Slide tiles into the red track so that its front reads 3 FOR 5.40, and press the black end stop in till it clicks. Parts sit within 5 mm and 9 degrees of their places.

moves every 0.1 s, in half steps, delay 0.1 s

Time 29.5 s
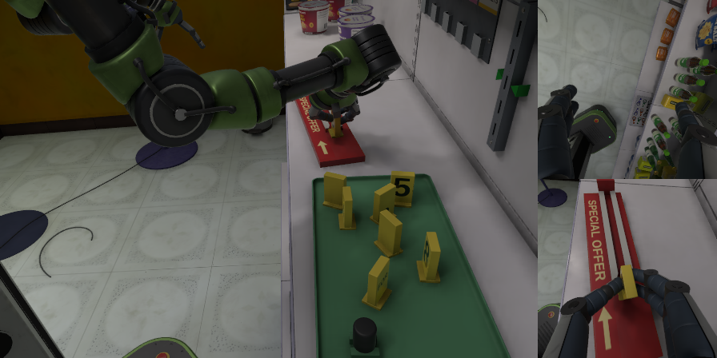C534 R529605455513575565599485497006t500488644i512511646m488511646e464554376 L420599585509599512599490512126t500575645i512426647m488426647e374544493

R496502527
hold
R497502508
hold
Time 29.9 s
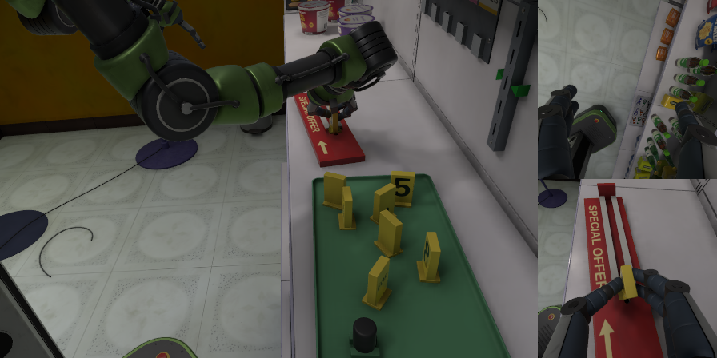C534 R528605459513575565599485497006t500488644i512511646m488511646e464553377 L420599585509599512599490512126t500575645i512426647m488426647e374544493

hold
hold
R497502514
R497502534
R494502562499500499500
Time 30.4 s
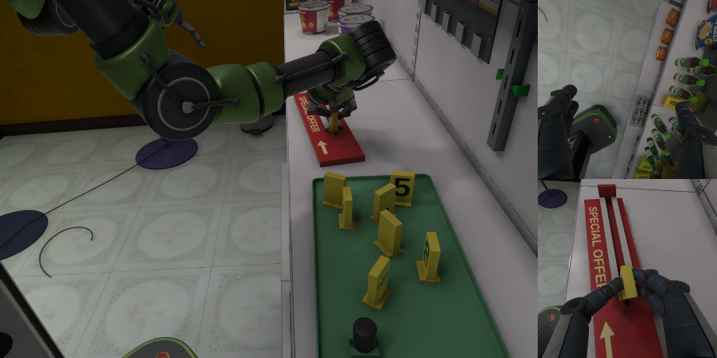C534 R528605461513575565599485497006t500488644i512511646m488511646e465553378 L420599585509599512599490512126t500575645i512426647m488426647e374544493

R491502585
R488502599
R488502605500502500500
R488502607
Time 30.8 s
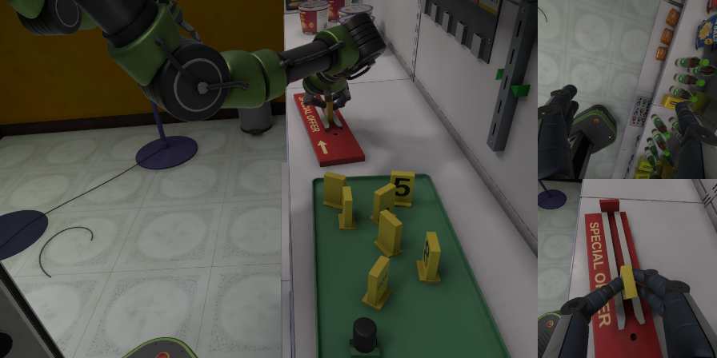C534 R527605476514575564599484497006t500488644i512511646m488511646e469549386 L420599585509599512599490512126t500575645i512426647m488426647e374544493

R488502607
R488502607t500527485i500475486m500475486
R488502605
R489502597
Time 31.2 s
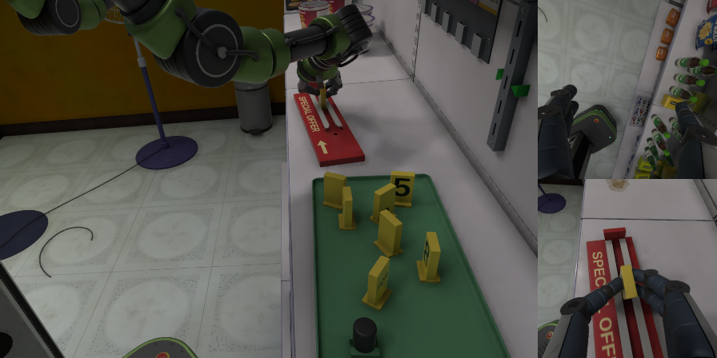C534 R525605494514575564599485496006t500488644i512511646m488511646e474541398 L420599585509599512599490512126t500575645i512426647m488426647e374544493

R491502585
R492502564
R494502542t500521490i500481491m500481491
R496502521t500507497i500493497m500493497
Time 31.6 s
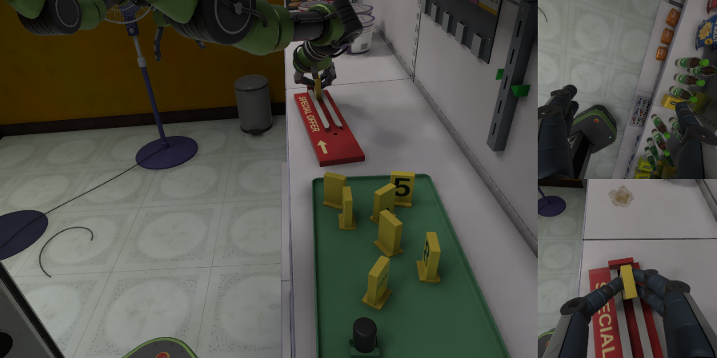C534 R524605507514575564599485496006t500488644i512511646m488511646e478531409 L420599586509599512599490512126t500575645i512426647m488426647e374544493

R497502508t500499500i500501500m500501500
Rt500498500i500502500m500502500
Rt500497500i500503500m500503500
Rt500496500i500503500m500504500
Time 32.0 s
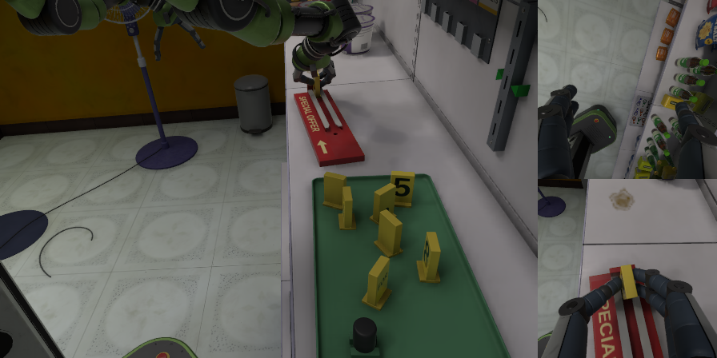C534 R523605508514575564599485496011t500485644i512514646m488513646e479529411 L420599585509599512599490512126t500575645i512426647m488426647e374544493

Rt500491501i500509500m500509500
Rt500494501i500507500m500507500
hold
hold
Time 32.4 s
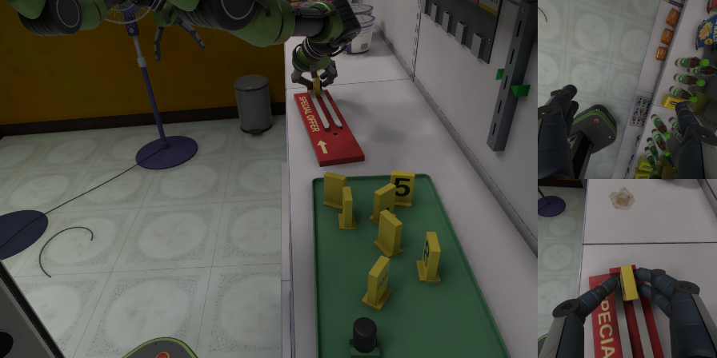C534 R523605509514575564599484496025t500478645i512521646m488521646e479529411 L420599586509599512599490512126t500575645i512426647m488426647e374544493

hold
hold
hold
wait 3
R497494491
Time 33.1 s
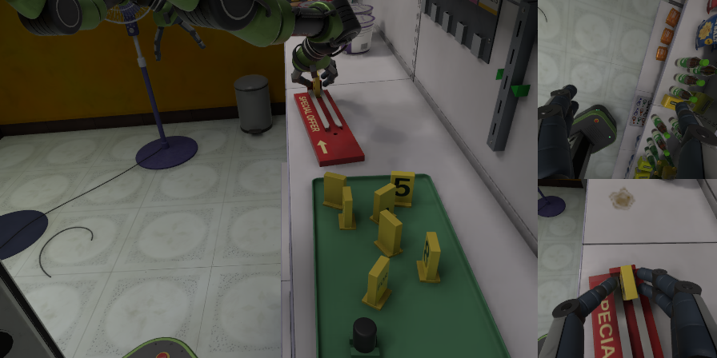C534 R524605508514575564599484496026t500478645i512521646m488521646e479529411 L420599586509599512599490512126t500575645i512426647m488426647e374544493

hold
hold
hold
hold
R497472491t500498500i500502500m500502500
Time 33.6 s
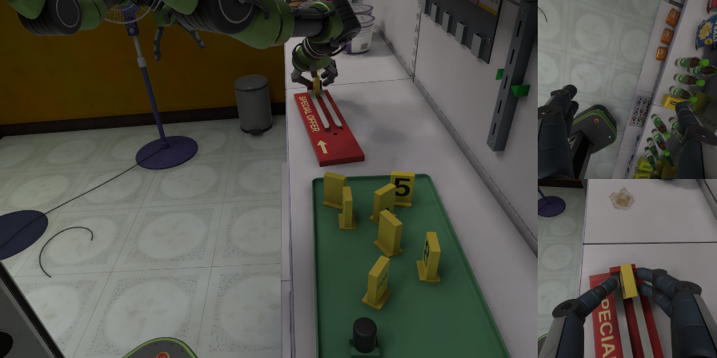C534 R523605508514575564599484496026t500478645i512521646m488521646e479530410 L420599585509599512599490512126t500575645i512426647m488426647e374544493

R497448483500496500500
R499436450500484500500
R502440414500472500500
R505460380500462500500
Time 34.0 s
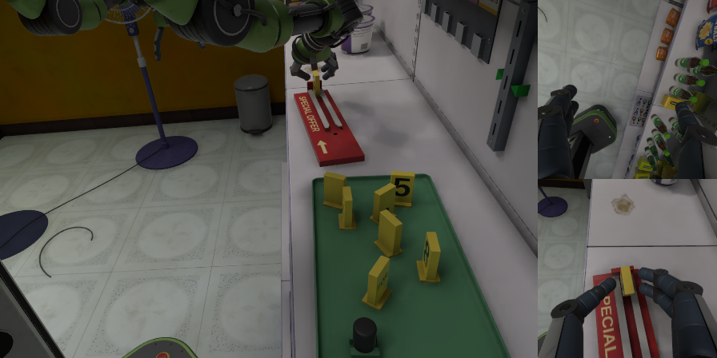C534 R523598504511575565599484501030t500476645i512523646m488523646e476536404 L420599586509599512599490512126t500575645i512426647m488426647e374544493

R507478364500458500500
R505492363501458496500
R504498370506460489500
R501502381512468477500
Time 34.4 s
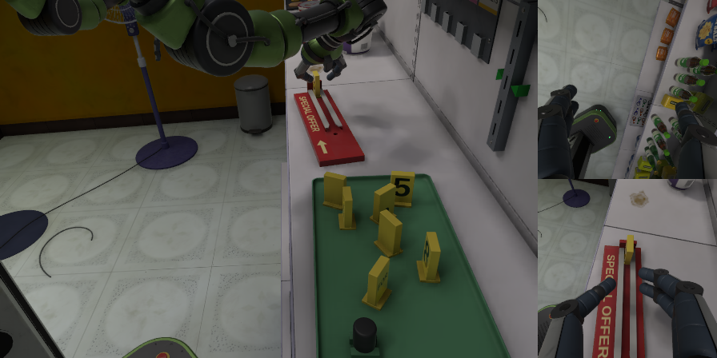C534 R524594483497575566596483524030t500476645i512523646m488523646e476543393 L420599585509599512599490512126t500575645i512426647m488426647e374544493

R500502391516476468500
R498502395517482461500
R498500395515482458500
R498500398512480458500
